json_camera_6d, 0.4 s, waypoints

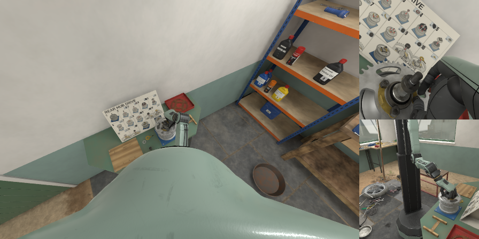R -78 22 986, -4 47 88, -56 -74 37, 3, tips 22 41 129, 24 71 131, 8 54 78, -13 51 69. Base. Head -3 58. Camera 992, 0 -53 -85
{"arm": {"position": [-0.078, 0.022, 0.986], "rotation": [-0.826, 0.481, -0.294, -0.563, -0.739, 0.371], "gripper": 0.003, "thumb": [0.022, 0.041, 0.129], "index": [0.024, 0.071, 0.131], "middle": [0.008, 0.054, 0.078], "ring": [-0.013, 0.051, 0.069]}, "base": [0.000, 0.000, 0.000], "head": [-0.055, 1.013]}

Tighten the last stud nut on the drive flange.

{"arm": {"position": [-0.079, 0.021, 0.989], "rotation": [-0.408, 0.776, -0.480, -0.911, -0.383, 0.154], "gripper": 0.006, "thumb": [0.022, 0.039, 0.129], "index": [0.024, 0.074, 0.130], "middle": [0.008, 0.053, 0.088], "ring": [-0.013, 0.048, 0.079]}, "base": [0.000, 0.000, 0.000], "head": [-0.054, 1.013]}
